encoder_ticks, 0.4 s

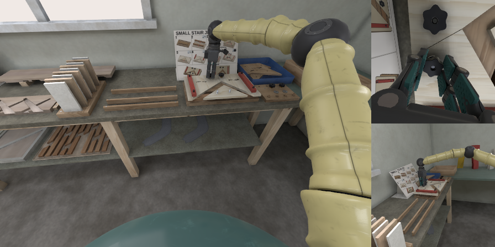R joints 113 19 51 56 126 80 126, 983 -192 71, 0 0 -100, -98 19 0, 30. Torso joints 405. Base. Head -2 45. Camera 132 -4 494, 71 -3 -71, -4 -100 0
3336,2270,2634,2680,3476,2954,3482,30,405,0,0,2048,2022,2559

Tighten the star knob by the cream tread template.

3350,2257,2596,2679,3504,2942,3727,44,405,0,0,2048,2021,2559
